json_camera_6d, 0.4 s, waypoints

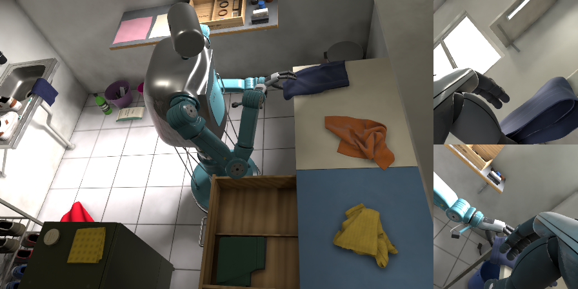R 203 -196 1509, 29 38 88, 22 -92 33, 42, tips 15 18 124, 21 75 125, 4 75 125. L 386 -318 1741, 97 22 8, -18 52 84, 70, tips 15 -5 125, 21 -89 126, 4 -90 125. Base. Camera 2121, -24 -56 -79
{"right": {"position": [0.203, -0.196, 1.509], "rotation": [-0.932, -0.099, 0.350, 0.222, -0.918, 0.330], "gripper": 0.042, "thumb": [0.015, 0.018, 0.124], "index": [0.021, 0.075, 0.125], "middle": [0.004, 0.075, 0.125]}, "left": {"position": [0.386, -0.318, 1.741], "rotation": [-0.143, 0.827, -0.544, -0.183, 0.518, 0.835], "gripper": 0.070, "thumb": [0.015, -0.005, 0.125], "index": [0.021, -0.089, 0.126], "middle": [0.004, -0.090, 0.125]}, "base": [0.000, 0.000, 0.000]}

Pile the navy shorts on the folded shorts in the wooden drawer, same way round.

{"right": {"position": [0.203, -0.196, 1.509], "rotation": [-0.931, -0.099, 0.350, 0.222, -0.918, 0.330], "gripper": 0.042, "thumb": [0.015, 0.018, 0.124], "index": [0.021, 0.075, 0.125], "middle": [0.004, 0.076, 0.125]}, "left": {"position": [0.380, -0.320, 1.740], "rotation": [-0.143, 0.827, -0.544, -0.183, 0.518, 0.835], "gripper": 0.060, "thumb": [0.015, -0.009, 0.125], "index": [0.021, -0.083, 0.125], "middle": [0.004, -0.082, 0.125]}, "base": [0.000, 0.000, 0.000]}
